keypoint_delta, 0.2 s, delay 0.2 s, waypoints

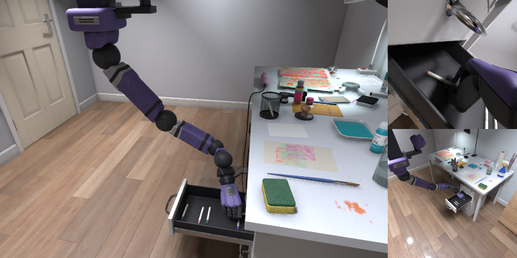R 156 801 733, 11 98 -13, 7 -14 -99, 0, tips 17 37 105, 19 56 103, 6 36 87, -9 31 78, -18 32 70. Base. Camera 803, -1 47 88, 100 2 0

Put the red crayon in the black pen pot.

R499493500499501501499501501t501505497i501496498m500497493r500498493l503499493 B500500500
